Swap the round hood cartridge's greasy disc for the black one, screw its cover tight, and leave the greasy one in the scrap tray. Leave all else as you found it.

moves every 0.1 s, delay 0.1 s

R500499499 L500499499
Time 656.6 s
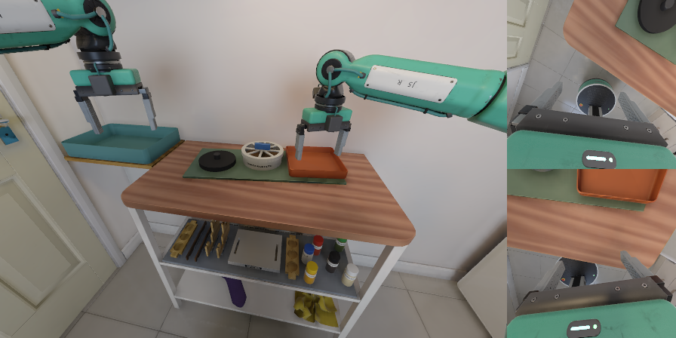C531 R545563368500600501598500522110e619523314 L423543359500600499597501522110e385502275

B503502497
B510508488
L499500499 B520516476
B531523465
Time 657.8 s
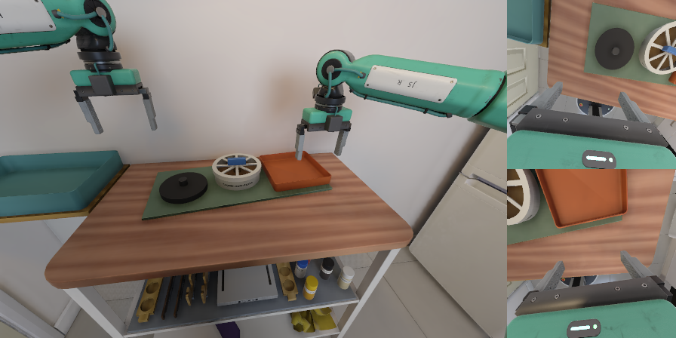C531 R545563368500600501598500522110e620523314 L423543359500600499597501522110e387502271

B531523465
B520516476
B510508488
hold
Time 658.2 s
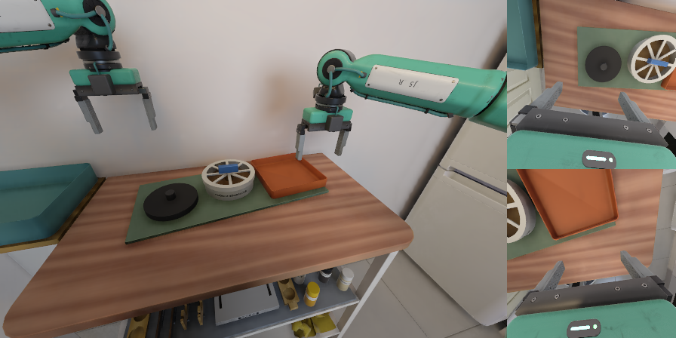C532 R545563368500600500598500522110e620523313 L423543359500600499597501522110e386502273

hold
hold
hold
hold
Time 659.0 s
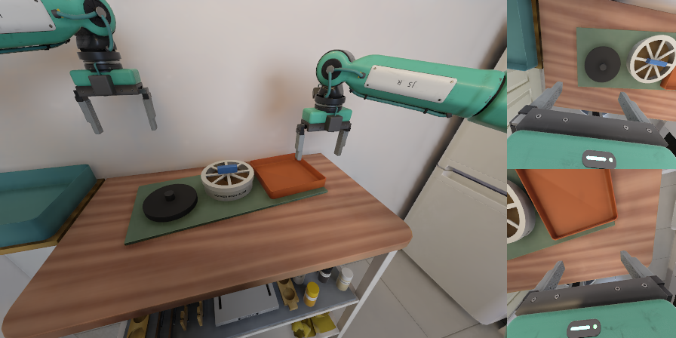C531 R545563368500600501598500522110e619523314 L423543359499600499597501522110e385502275

L508502503500500500490
L518505509
L533509516
L544511521500501500500e533504528
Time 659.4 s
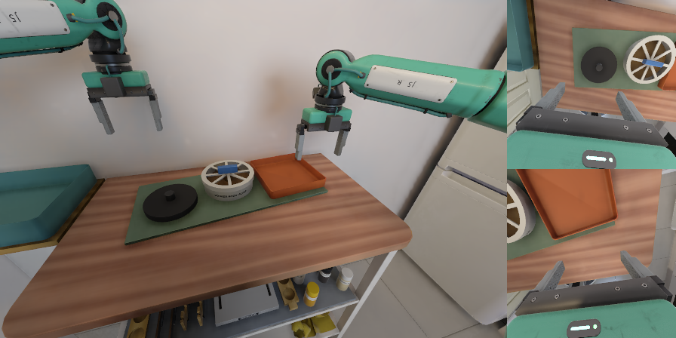C531 R545563368500600501598500522110e620523314 L428544362499600499597501522100e388502278

L553514525e542506532
L556515528501501500500e547510534
L557516528e550514534
L556515528501501499500e553517532
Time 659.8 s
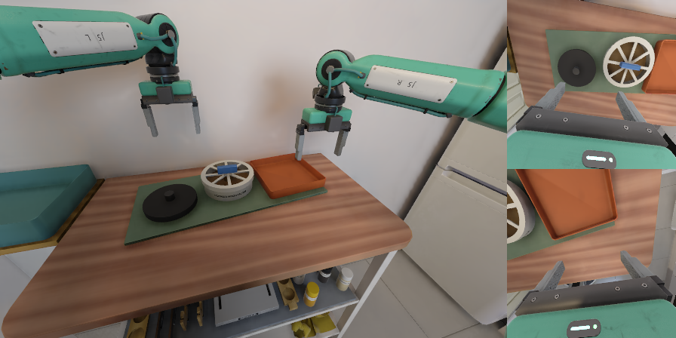C531 R545563368500600501598500522110e619523314 L450550374499600499598501521100e404505290

L553514526
L548513523
L536510517
L524507511501501500500
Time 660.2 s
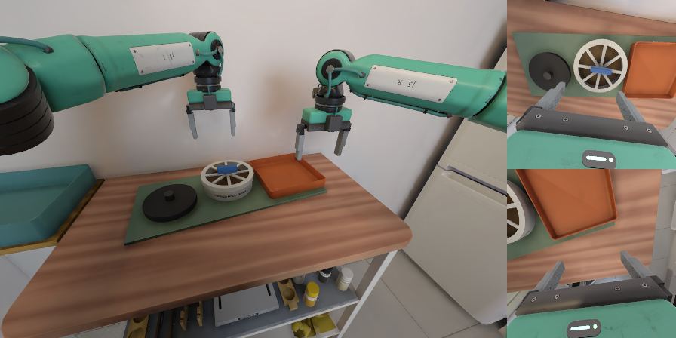C532 R545563368500600501598500522110e619523314 L472557385500600499598500520100e425512302

L510502505
L502500501
L499499499
hold
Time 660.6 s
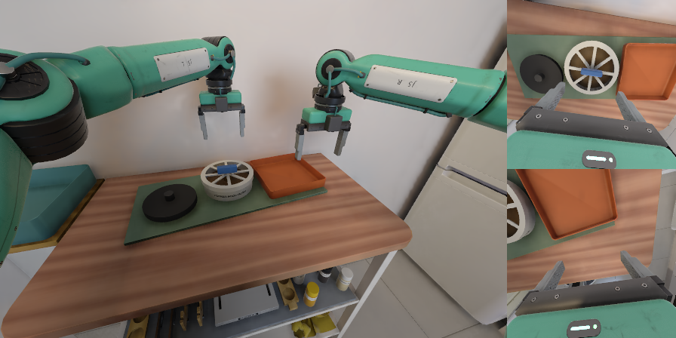C531 R545563368500600501598500522110e619523314 L477558387500600500598500519100e433516305

hold
hold
L498499497
L498498497
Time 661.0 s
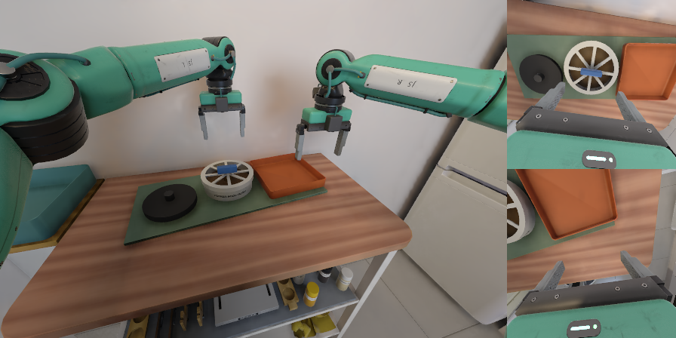C532 R545563368500600501598500522110e619523314 L477558387500600500598500519100e433516305

hold
hold
L499499498
hold
L499504498
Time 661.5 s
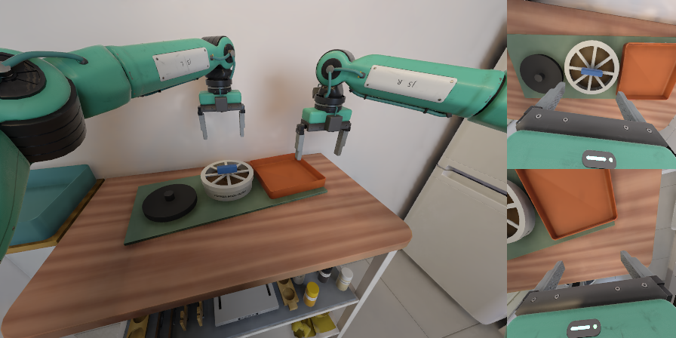C532 R545563368500600501598500522110e619523314 L476558387500600500598500519100e433515305

L499514499500499500500
L499528500
L499541500500499500500e492513506
L499543500e492513506
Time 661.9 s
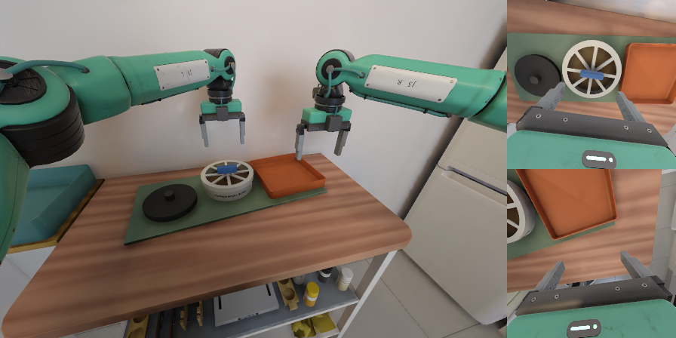C531 R545563368500600501598500522110e619523314 L477566387500600500598500520100e431517306

L499534499500499500500
L499520499
L499508499
L499501499
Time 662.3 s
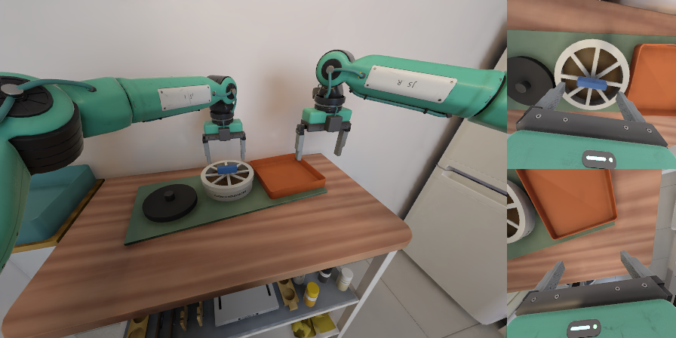C532 R545563368500600501598500522110e619523314 L476579387500600500598501521100e428521307

hold
hold
L499505499500499499493
L499512499
L499518499500500500500
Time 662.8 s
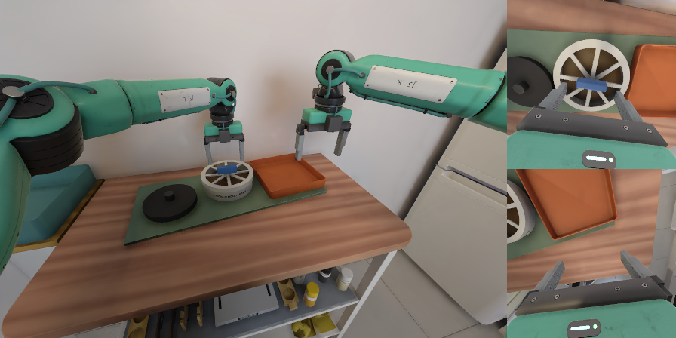C531 R545563368500600501598500522110e619523314 L476581388500600500598500522093e427522308

L499519499
L499517498
L499512498
L499506499
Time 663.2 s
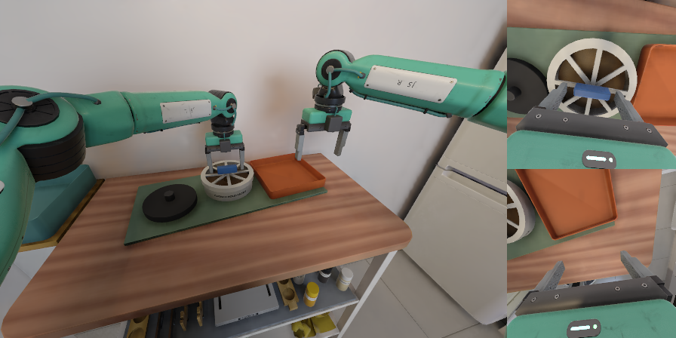C532 R545563368500600501598500522110e619523314 L476589387500600500598500522093e426525309

hold
hold
L500499498500500500460
L500499498500500500460
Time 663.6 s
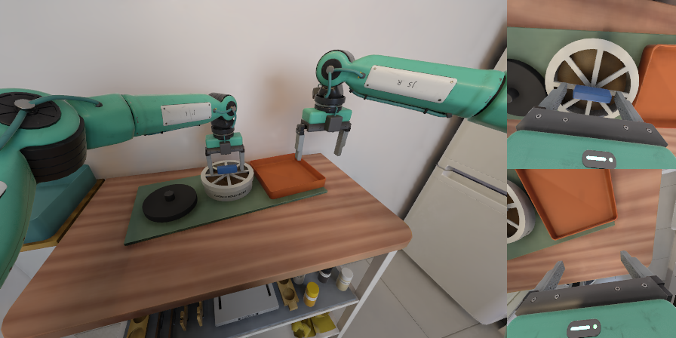C532 R545563368500600501598500522110e619523314 L476590388500600500598500522093e425526309

L500499498500500500460
L499498499501500500460
L499498499501500500490
L499499499500500500490
L499499499500500500490
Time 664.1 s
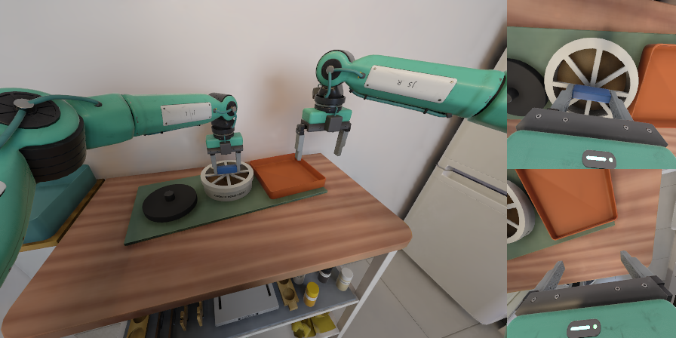C532 R545563368500600501598500522110e619523314 L476590388500600500598500522066e425526309

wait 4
L499503498
L499507498501499500500
L499509499500494500500
L499509499500487500500
L499509499500477500500e505500500
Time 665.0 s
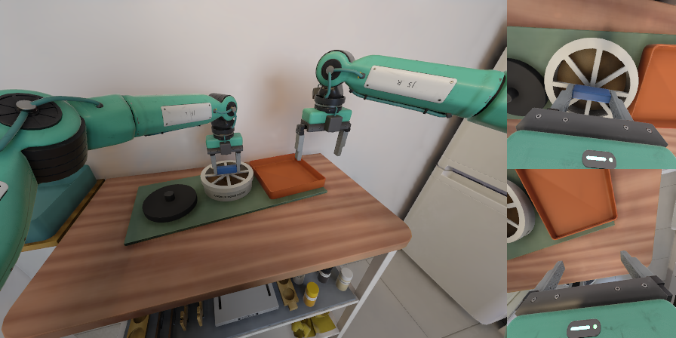C531 R545563368500600501598500522110e619523314 L476590388500600500597500523066e425526310

L499509499500468500500e506498499
L499508498500458500500e506497499
L499507498500452500500e506496499
L499506498500447500500e507496499
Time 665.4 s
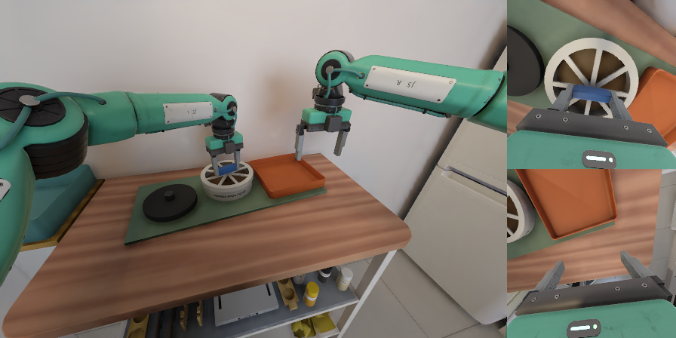C531 R545563368500600501598500522110e619523315 L476590388500600500579500561066e427524309

L499504498500444500500e503501500
L499503498500442500500
L499502498500442499500e500504502
L499502498500442499500
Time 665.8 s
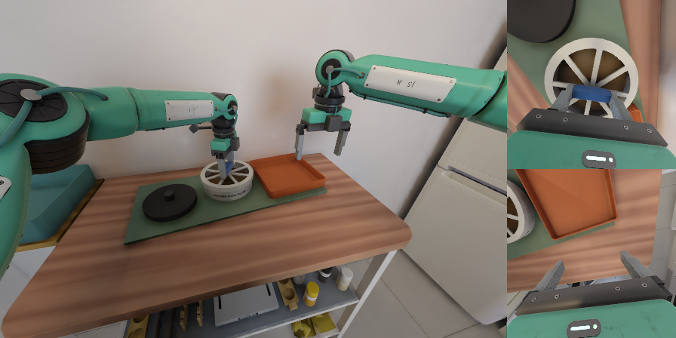C531 R545563368500600501598500522110e619523314 L476589388500600500512500599066e429521308

L499502498500442499500e500503502
L499502497500442499500
L499502497500442499500e499504502
L499502498500442499500
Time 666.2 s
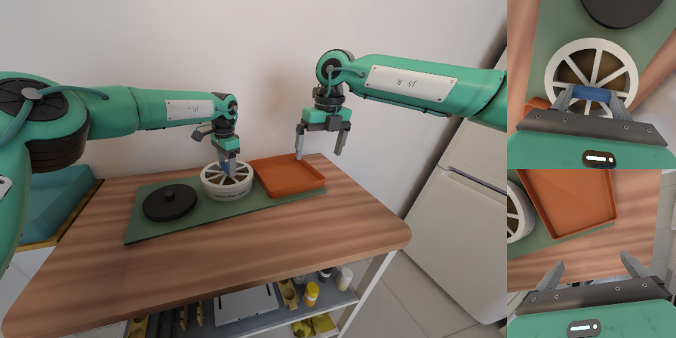C531 R545563368500600501598500522110e619523314 L476589388499600500434499575066e430521307

L499502498500442499500e498506503
L499502498500442499500
L499502498500442499500e500504502
L500502498500442499500e499505502
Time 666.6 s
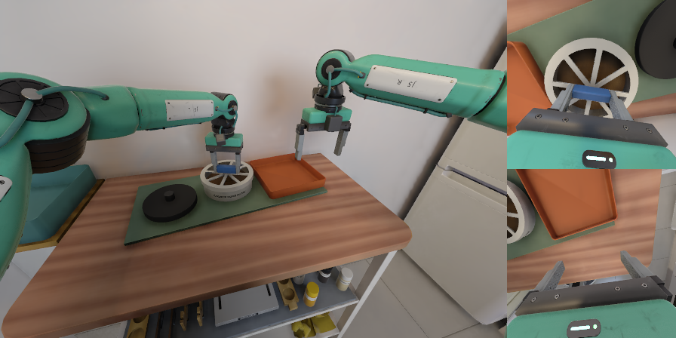C531 R545563368500600501598500522110e619523314 L476589388499600500400499502066e430521308

L500502498500442499500
L500502498500442499500e499505502
L500502498501442499500
L500502498501442499500e498505502
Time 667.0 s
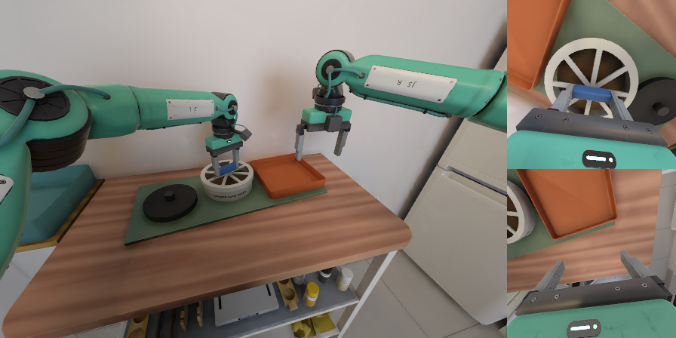C531 R545563368500600501598500522110e619523314 L476589388499600499432499426066e430521308

L500502499501442499500
L500502499501442499500e499504502
L500502499501444499500
L500502499501451499500
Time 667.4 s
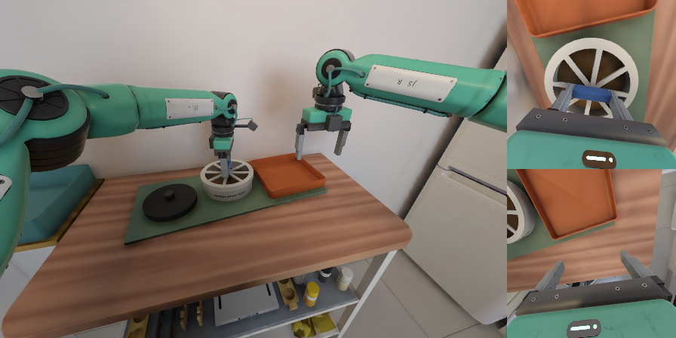C531 R545563368500600501598500522110e619523314 L476589388499600499509499400066e430521308

L500501499501461499500
L500501500501475499500
L500500500501486499514
L500500500501493500500
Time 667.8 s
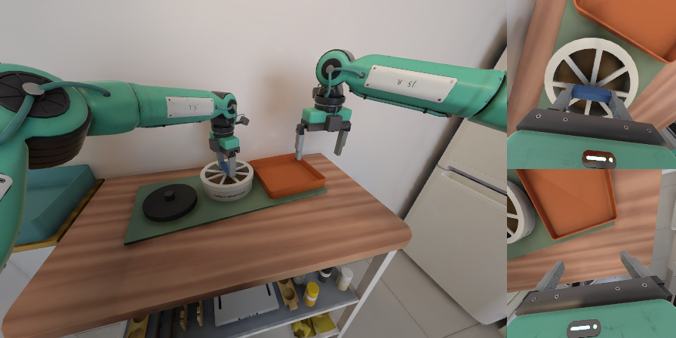C531 R545563368500600501598500522110e619523314 L476589388500600499561500421066e431519307

hold
hold
L499498498501503499506
L499498498500514499500
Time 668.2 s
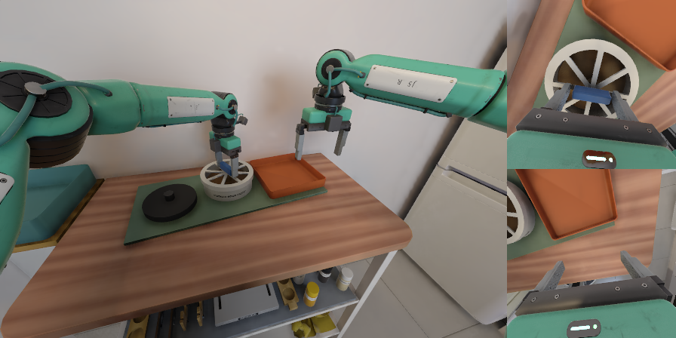C532 R545563368500600501598500522110e619523314 L476589388499600500566500425080e432519306

L499498498500528500500
L500499499500543500500
L499499499500552500500
L499499499501556500500
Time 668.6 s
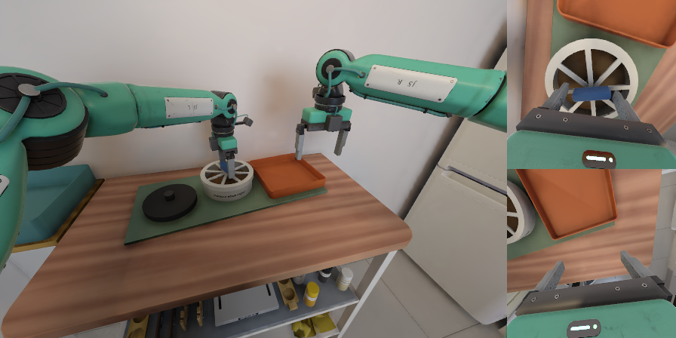C531 R545563368500600501598500522110e619523314 L477589388500600500533500406086e429520307

L499499498501557500500
L499500498501558500500
L499500499500558500500
L499500499500558500500
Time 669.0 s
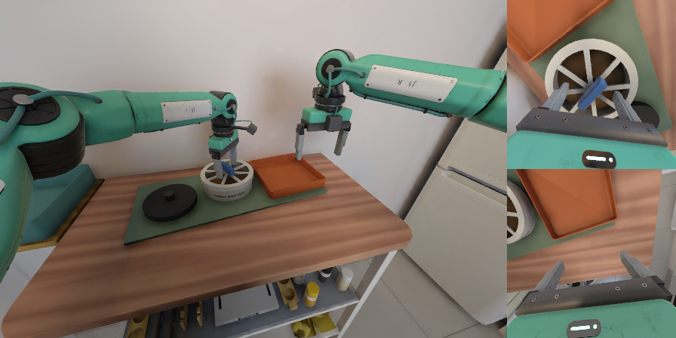C531 R545563368500600501598500522110e619523314 L477588388500600500453500412086e426524309

L499499499501558500500
L499499498501558500500e498508503
L499499498501557500500
L500499499501557500500
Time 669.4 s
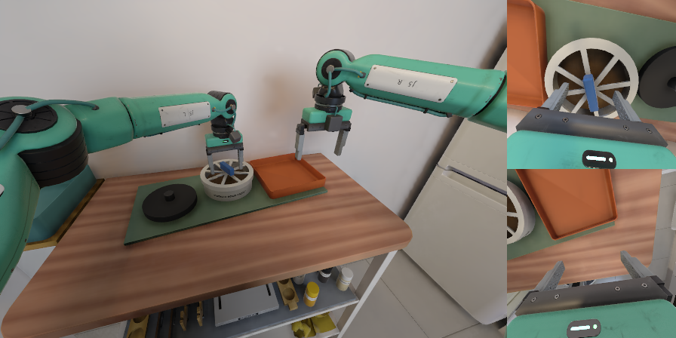C532 R545563368500600501598500522110e619523314 L476589387500600500403500477086e424528310

L499499499500558500500
L499499499500558501500
L499499499501557500500
L499499498501557500500
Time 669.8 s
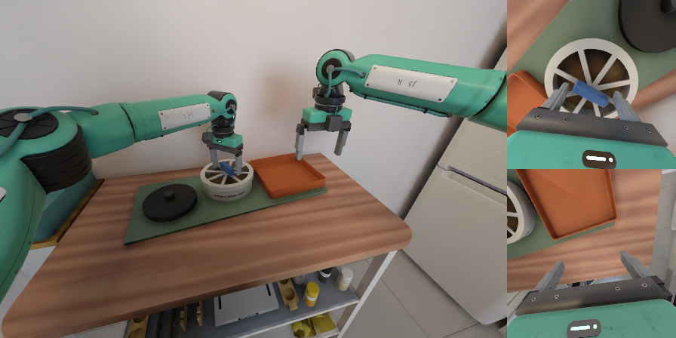C532 R545563368500600501598500522110e619523314 L476589388500600500418500557086e422532311

L499499498500558500500e501508503
L500499498500558500500
L500499499500558500500
L499500499500558500500
